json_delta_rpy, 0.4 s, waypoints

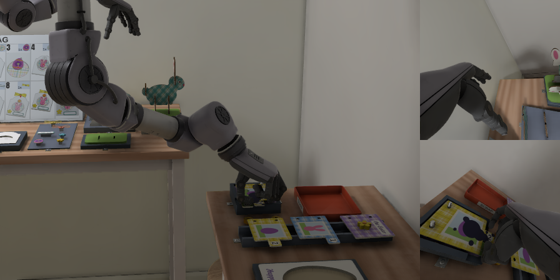R 342 -426 25, 1 -2 -100, 68 -74 2, 17, tips 15 24 109, 23 68 110, 5 44 74, -11 40 66, -27 38 59. L 593 424 282, 0 0 -100, -100 0 0, 96, tips 15 12 123, 26 -105 124, 5 -106 125, -16 -106 122, -40 -102 103. Base. Camera -656 -1325 609, 65 69 -31, 73 -68 0

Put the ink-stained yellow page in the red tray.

{"right": {"position": {"x": -0.3, "y": 0.1, "z": 0.0}, "rotation": {"roll": -0.4, "pitch": -0.5, "yaw": 0.0}, "grip": 0.06, "thumb": {"thumb_x": 0.0, "thumb_y": 8.8, "thumb_z": 0.1}, "index": {"index_x": -1.1, "index_y": -7.7, "index_z": 0.0}, "middle": {"middle_x": 0.0, "middle_y": 0.0, "middle_z": 0.1}, "ring": {"ring_x": -0.2, "ring_y": -0.1, "ring_z": -0.8}, "little": {"little_x": -0.2, "little_y": -0.2, "little_z": -0.6}}, "left": {"position": {"x": 0.0, "y": 0.1, "z": -0.5}}, "base": {"forward": 0.0, "left": -0.1, "turn_left": 0.0}}
